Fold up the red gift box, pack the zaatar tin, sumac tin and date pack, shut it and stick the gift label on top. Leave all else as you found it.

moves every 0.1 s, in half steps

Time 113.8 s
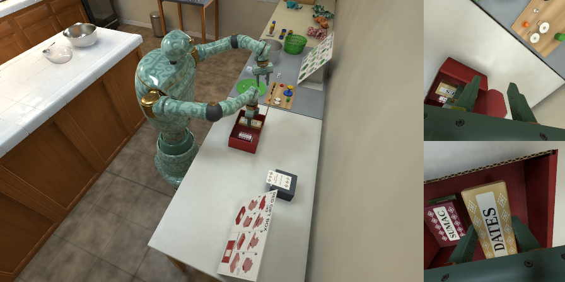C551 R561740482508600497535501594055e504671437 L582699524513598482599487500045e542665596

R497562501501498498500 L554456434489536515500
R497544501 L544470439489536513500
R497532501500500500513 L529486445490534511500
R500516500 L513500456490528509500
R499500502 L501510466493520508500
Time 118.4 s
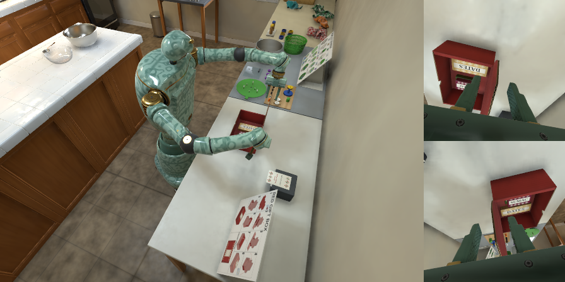C551 R560708422521581555406500535045e478679397 L590706502489595471594500465045e547671568

hold
R497498501500500500460 L497498501500500500460
R497498501500500500460 L498500499500500500460
R498498499500500500469 L498498499500500500464
L499498502
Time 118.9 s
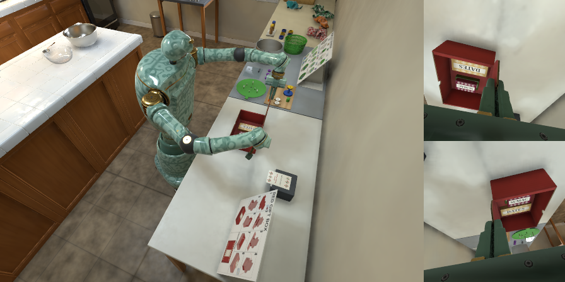C551 R560708422521581555406500535002e478679397 L590706502489595471594500465002e547671568

L499498502
hold
hold
R492500504498512499500 L495498502500488500500
R487500506498522499500 L490500503500476500500
R482500509500530500500 L484500503500468500500
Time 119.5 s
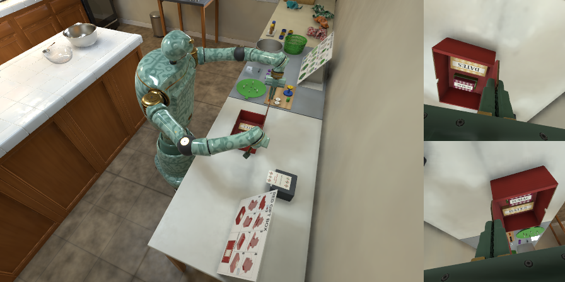C551 R559708422525581553409500542002e475680395 L589706502492595470596500473002e547672571

R482500511500536500500 L482500504500464500500
R481500513500538500500 L482500502500462500500
R483500513500538500500 L483500501499460502500
R484502516500538500500 L483500501499460502500
R484502516500538500500 L482500498499460502500
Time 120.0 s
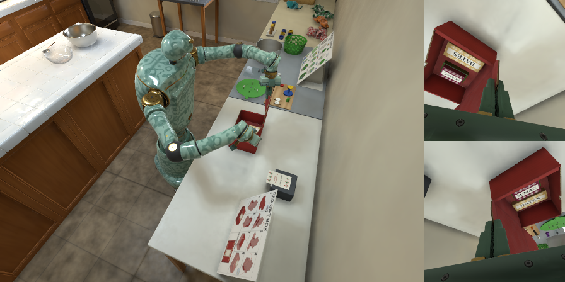C551 R555708425542581541429501571002e463681387 L585706503503595469600499507002e546671580

R485502518499538502500 L482500496499460502500
R488502517499540502500 L482500496501460503500
R490502518499538502500 L483500494501462503500
R491502520499538502500 L483502494501462503500
R493502521499538502500 L484502492501462503500
